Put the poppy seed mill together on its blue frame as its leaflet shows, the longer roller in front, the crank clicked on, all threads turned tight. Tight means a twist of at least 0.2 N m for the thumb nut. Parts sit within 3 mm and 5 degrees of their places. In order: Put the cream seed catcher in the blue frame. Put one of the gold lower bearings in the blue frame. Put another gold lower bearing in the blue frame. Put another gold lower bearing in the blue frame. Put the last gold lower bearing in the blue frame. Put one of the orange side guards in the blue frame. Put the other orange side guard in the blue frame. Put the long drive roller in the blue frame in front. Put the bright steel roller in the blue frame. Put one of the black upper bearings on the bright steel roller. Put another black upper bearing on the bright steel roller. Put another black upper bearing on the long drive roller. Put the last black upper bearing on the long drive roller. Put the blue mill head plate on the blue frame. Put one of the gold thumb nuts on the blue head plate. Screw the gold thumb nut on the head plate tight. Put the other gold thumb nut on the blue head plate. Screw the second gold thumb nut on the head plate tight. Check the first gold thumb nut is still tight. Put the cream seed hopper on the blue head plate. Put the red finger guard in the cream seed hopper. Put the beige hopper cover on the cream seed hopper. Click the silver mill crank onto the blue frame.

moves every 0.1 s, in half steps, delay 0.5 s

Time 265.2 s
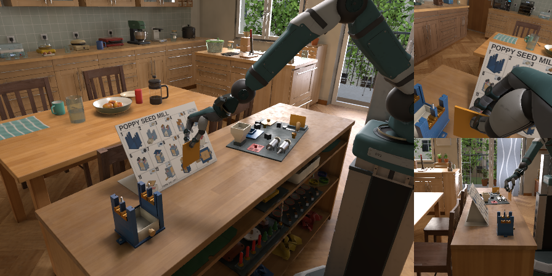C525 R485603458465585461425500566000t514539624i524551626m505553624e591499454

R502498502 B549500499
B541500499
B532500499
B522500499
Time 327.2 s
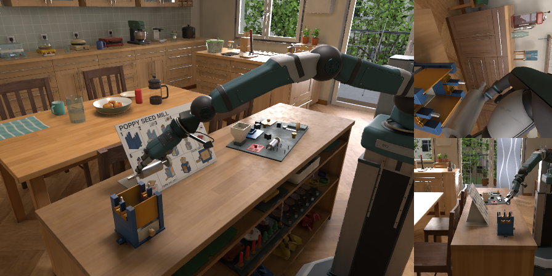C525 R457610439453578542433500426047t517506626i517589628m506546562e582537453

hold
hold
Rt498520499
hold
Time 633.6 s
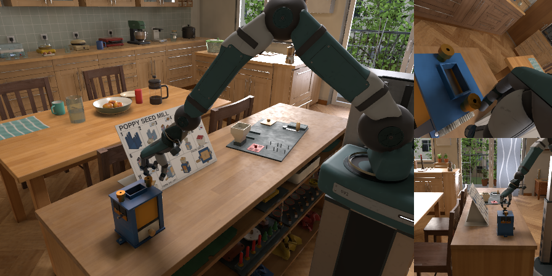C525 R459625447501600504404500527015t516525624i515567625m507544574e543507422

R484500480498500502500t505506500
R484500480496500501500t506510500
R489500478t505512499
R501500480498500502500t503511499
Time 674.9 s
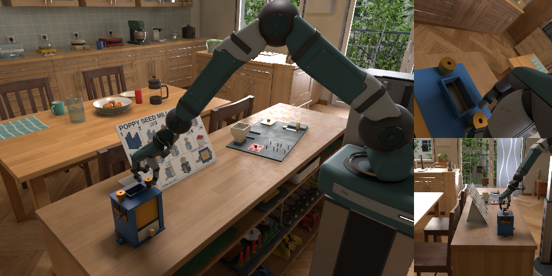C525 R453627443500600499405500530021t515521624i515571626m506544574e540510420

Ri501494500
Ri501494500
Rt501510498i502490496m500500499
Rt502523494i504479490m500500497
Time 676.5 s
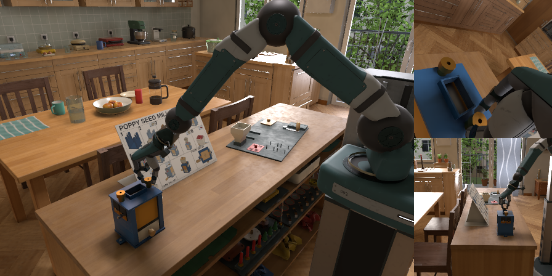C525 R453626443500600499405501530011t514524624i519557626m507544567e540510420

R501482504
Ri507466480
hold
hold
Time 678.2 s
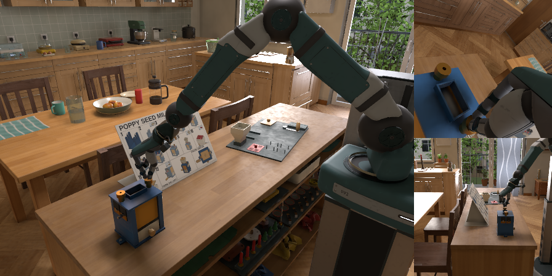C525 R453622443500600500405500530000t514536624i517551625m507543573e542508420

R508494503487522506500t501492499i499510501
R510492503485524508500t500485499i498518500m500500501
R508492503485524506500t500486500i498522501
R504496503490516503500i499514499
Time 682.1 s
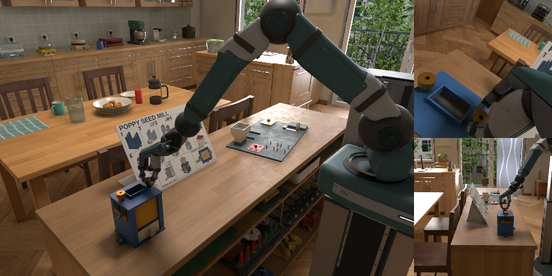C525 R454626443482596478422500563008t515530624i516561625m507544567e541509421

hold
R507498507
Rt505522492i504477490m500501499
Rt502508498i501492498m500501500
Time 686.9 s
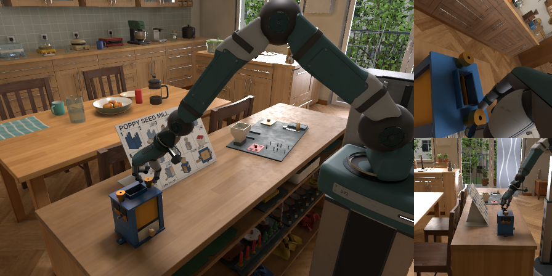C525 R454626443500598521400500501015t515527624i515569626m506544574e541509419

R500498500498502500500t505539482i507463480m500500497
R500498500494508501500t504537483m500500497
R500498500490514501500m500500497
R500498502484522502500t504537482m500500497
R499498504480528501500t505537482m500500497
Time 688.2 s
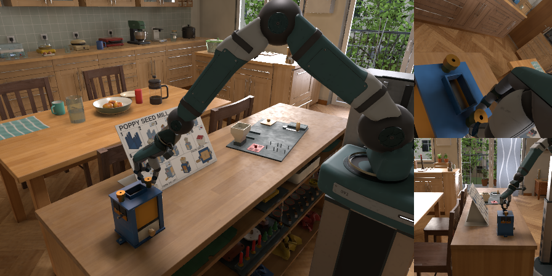C525 R455626443500600501404500528008t511530624i517562625m506544567e541509420

Rt513537482i506465481
R502498502496508501500
R502498502489516505500
R503498504485522506500t514538482
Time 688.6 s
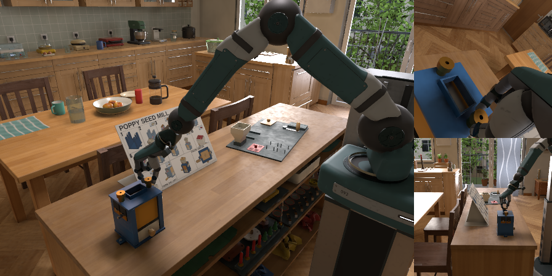C525 R455626443499600496406500535008t510531624i517562625m506545564e541509420

R503500506483528508500
R503500506481528510500
R505500505483526510500t517538482i506465482
R505500505487522510500
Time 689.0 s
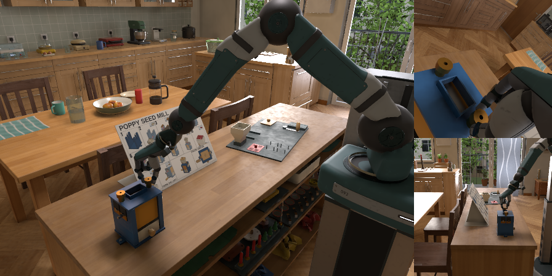C525 R455626443497600494408500538008t510531624i516562625m506545563e541509420

R505500507491516507500t520537482
R503500504496508503500
R503500504498504502500t521537481i506465481
hold
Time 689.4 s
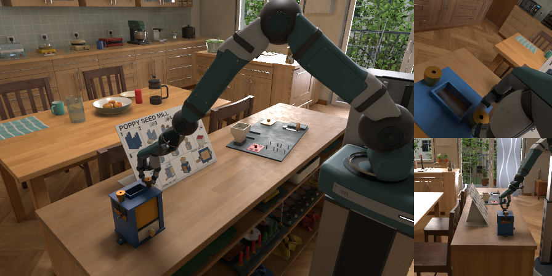C525 R454626443489598483416500555007t507531623i517562625m506545563e541509421

hold
R503500504496508503500t522537481
R503500506491516509500
R505500507486522512500
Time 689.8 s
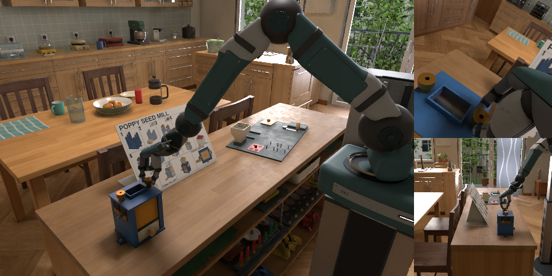C525 R455626443483596478422500562007t507532623i517562625m506545563e542509421

R505502505484524514500t523538481
R505502505486520514500
R505502507491516511500
R503502506493510505500
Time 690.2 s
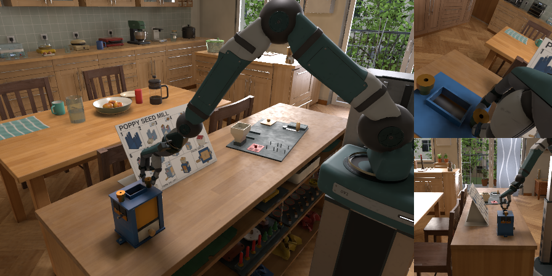C525 R455626443480595477424500565007t508532623i517562625m506545563e542509421

R503500504
hold
Rt494525487i507464481
Rt490501502
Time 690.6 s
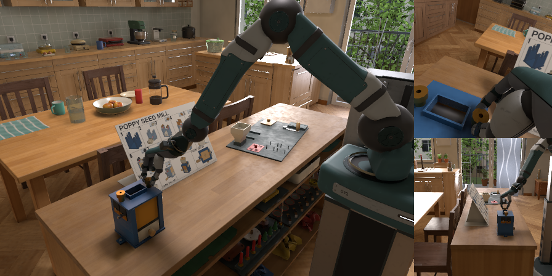C525 R455626443467590471434500575007t508532623i517563626m506545563e542509422

R519498496t490497504
hold
Rt492499502
Rt492499501
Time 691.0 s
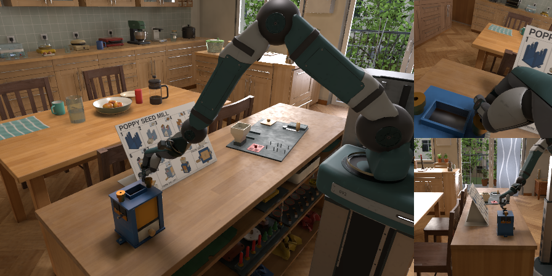C525 R453627444465589471436500577000t530565608i517554623m506545563e541509422

Rt491498502i506471483m500500499
Rt491491506i504478488m500501497
Rt491485509i503485492
Rt490479511i500492495m500501497
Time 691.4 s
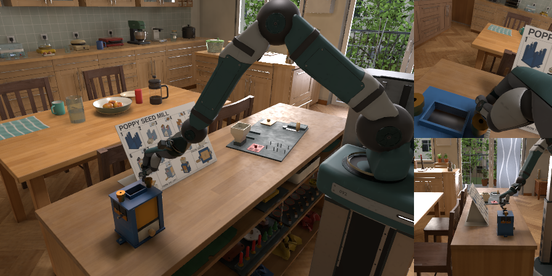C525 R453627444464589471436500577000t527564610i517554624m506545563e541509422

Rt490473513i499500498m500501498
Rt491475510i499502499m500499501
Rt492484507i500493497m500498505
Rt492482507i500494498
Rt490476508i499503501m500499507
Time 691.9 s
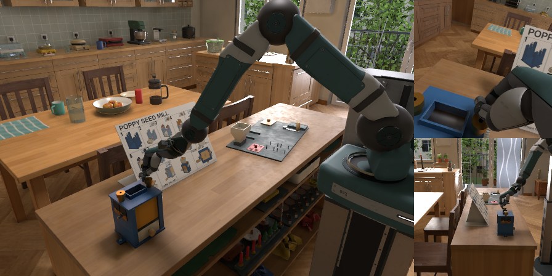C525 R453626444464589471436500577000t527561612i516555624m506546560e541509422

Rt490468509i499512502m500498507
Rt489466509i498515502m500499505
Rt487461508i499511501m500500503
Rt485456507m500500502
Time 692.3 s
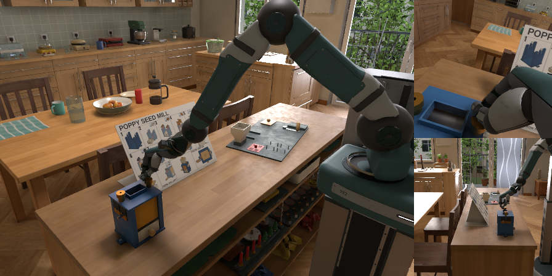C525 R453627444465589471436500577000t526555616i516558623m506545562e541509422

Rt482452506i500501500m500500502
Rt480447505m500500502
R526502485500498498500t479445504m500500502
Rt479445503m500500502
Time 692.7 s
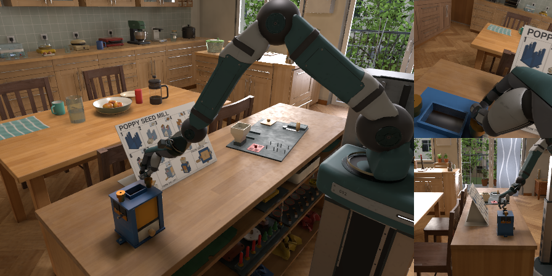C525 R453626445464589471437500577000t526551617i515570625m506543570e541509422

R531506482t479445502
Rt478446502m500501502
Rt476447501
Rt474447500
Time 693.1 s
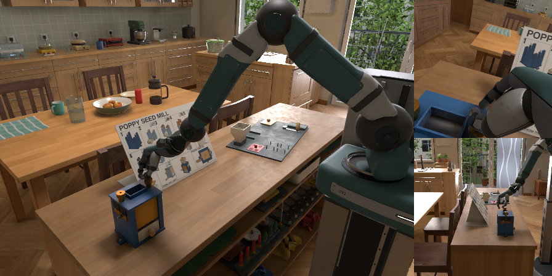C525 R451626446463588471437499578000t524545618i515573625m507543572e541509423

Rt473449500
R533502478t473450499
R533486480t473452499
R533472480t474452499
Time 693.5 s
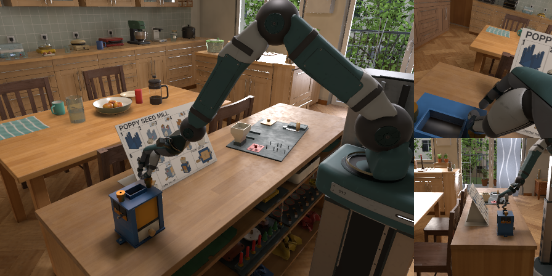C525 R451625446462588471437499578001t523542620i515573625m507543574e541509423

R537460481t476454499
R541458479t479456499
R514482484t496491498
R488504498t512515502
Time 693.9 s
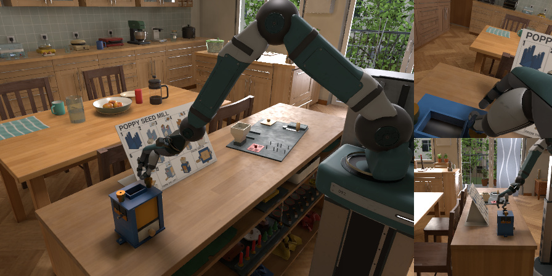C525 R451625446463588471437499578000t521543621i515573625m507544575e542509423

Rt514520503
Rt512515502
R505494493
hold
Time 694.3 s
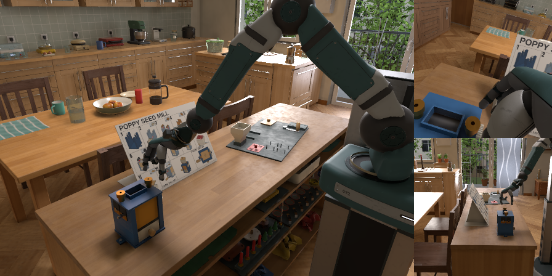C525 R457618443464589471437499577043t498500621i515573625m507544575e546504421

R498502500
R503498496
R503496496
hold
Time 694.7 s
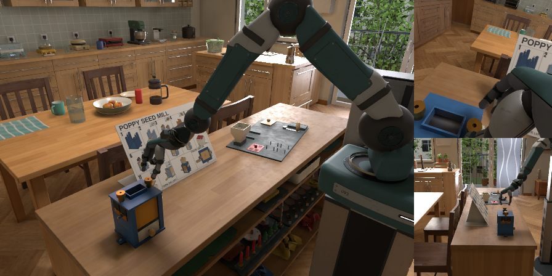C525 R456619443465589471436500577024t513519625i515573625m507544575e546504421

hold
R507502495
R511502489
R509500493
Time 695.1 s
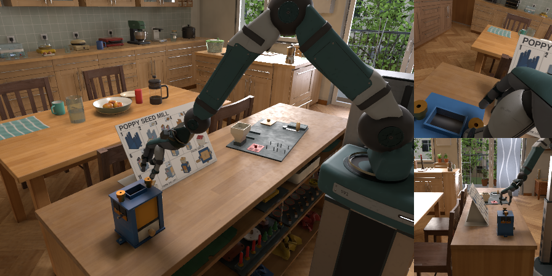C525 R455619443465589471436500577022t514521625i515573625m507544575e546504421

R502500498500500500500
hold
hold
hold
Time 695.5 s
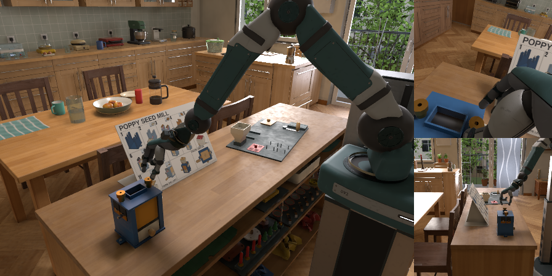C525 R456619442465589470436500577022t514521625i515573625m507544575e546504420

hold
R500500502
R499502504
hold
R500500502
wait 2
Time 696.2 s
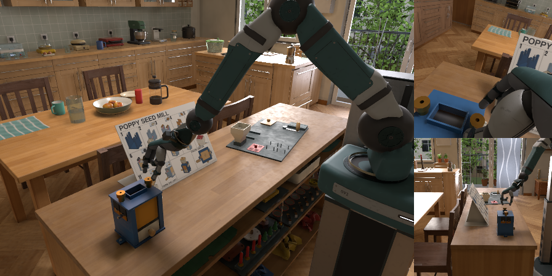C525 R457619442465589470436500577022t514521625i515573625m507544575e546503420

R491500491508488497500t501503499i501498500
R482500484517476492500t501508498i501493499m500500498
R473502474524466487500t501504499i501497499m500500499
R464500467530456486500t500499500i500501500
R461500463536448485500m500500501
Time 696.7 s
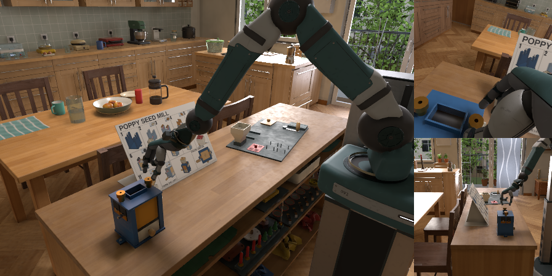C525 R457619442465589470436500577022t514521625i515573625m507544575e546504420

R459500458538446485500t500497501
R459502458536446485500
R461502459536444487500
R465502461534448488500
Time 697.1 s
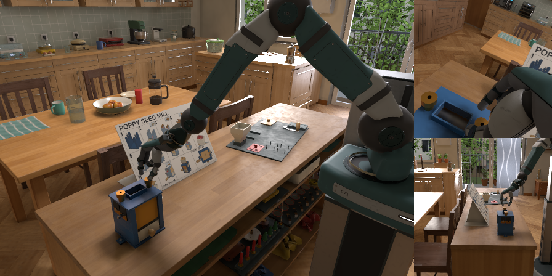C525 R453620439474594476425496566015t515526623i516568625m507544573e544505419

R468502464530454490500
R477502473523464493500
R484502482515476496500
R491500489508488499500
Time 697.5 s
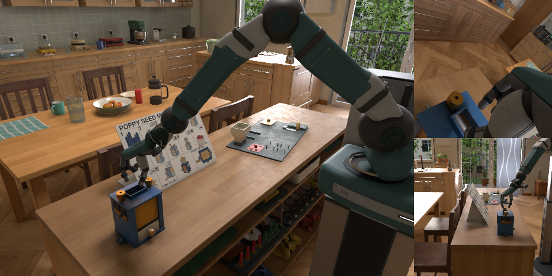C525 R445620432492600497404493528020t515523624i516571625m507544574e540509415

hold
hold
hold
R500512500
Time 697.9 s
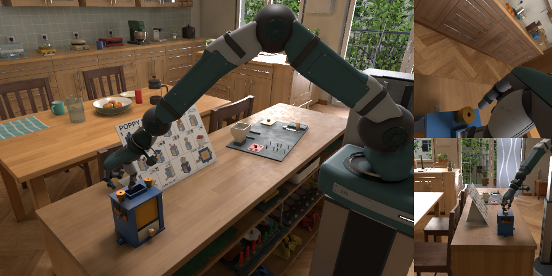C525 R439621426498598518400499493020t515523625i516571625m507544574e536513412

R500522500
R500526500
R502524500
hold
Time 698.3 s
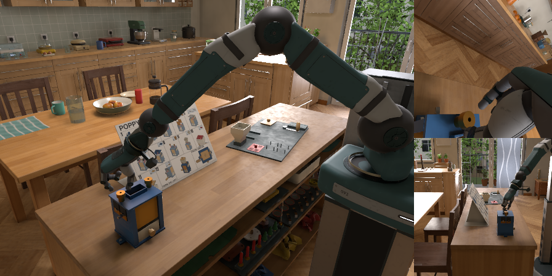C525 R438621425497598521401500487020t515523625i516571625m507544574e535513411

R500504500
hold
hold
Rt500506500i500496500
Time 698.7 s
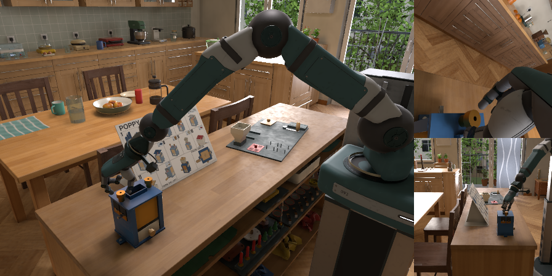C525 R438625424497598521401500488020t515523625i516571625m507544574e534515411

hold
Rt500506500i500496500
R498504500500500500500t500507499i500496500
Rt500508499i500496500
Ri500496500
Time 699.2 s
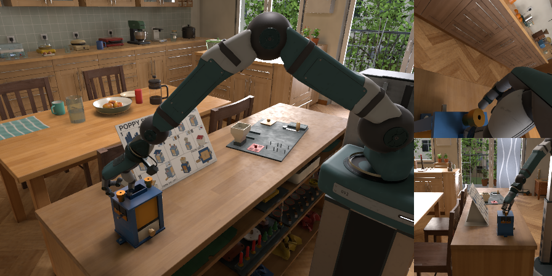C525 R438626425497598521401500488020t515523625i516571625m507544574e533516411

Ri500501500
Rt500507500
Rt500510497i501489497m500500499
Rt502524491i503475491m500500497
Rt504536482i506464482
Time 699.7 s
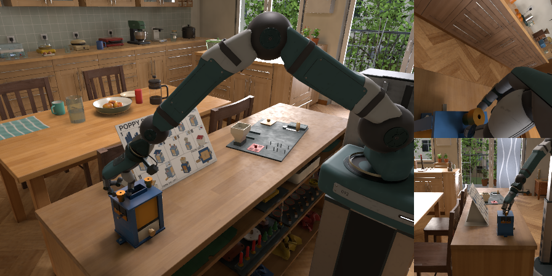C525 R438626425498598521401500488015t515525625i516566625m507544574e533516411

Rt505537482i507464482m500500497
R500500500496504499500t505538482m500500497
R498500500492512499500m500500497
R498500500486518498500m500500497
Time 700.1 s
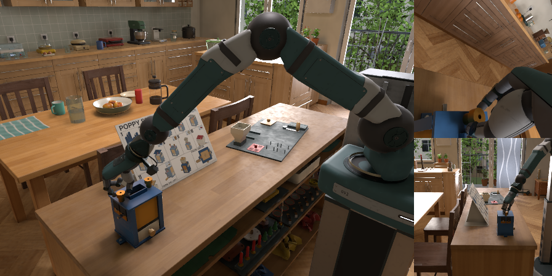C525 R438626425498598521401500488010t515530625i516565625m507544574e533516411

R500500502482526500500m500500497
R499500504480530501500
R499500504480528501500m500500497
R499500504484524502500
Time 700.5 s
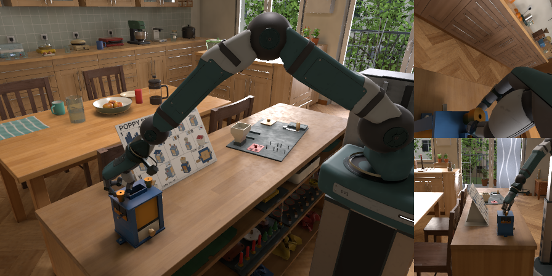C525 R438626425498598520401500489007t515531624i516563625m507544570e533516411

R499500504488518502500
R499500504492512501500t512537482m500501498
R500500502496506499500
R500500502
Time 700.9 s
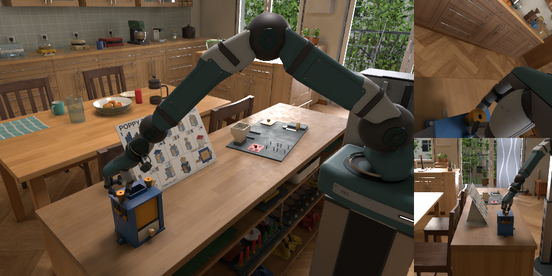C525 R438626425500600507400500507007t512531624i516563625m507544566e533516412

hold
Rt514537482
R500500502498504502500
R501500504494510501500
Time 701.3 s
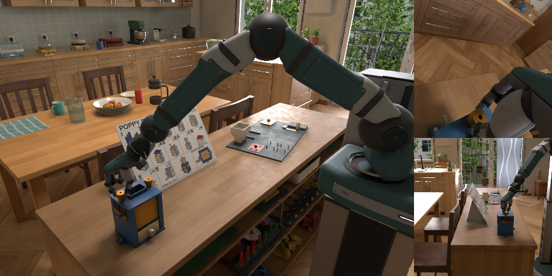C525 R438626424499600497402500521007t509531624i517562625m507544564e533516413

R501500504488518502500
R501502504481526506500t515537481
R503502506479530507500
R503502506481528508500t518537481
R503502506483524508500
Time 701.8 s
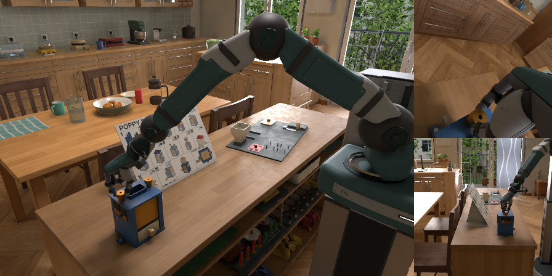C525 R438626424499600496403500522008t510531624i517562625m507545563e533516413

R503502506487518506500
R501502506492512503500t521536482i505465482
R501500506
Rt523536482i505465481
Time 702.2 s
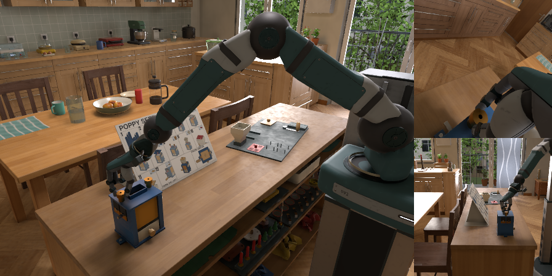C525 R438626424493599484408500539007t507532623i518562625m507545563e534516413

hold
Rt525537481
Rt514520494i502481493
Rt499500500i500499500
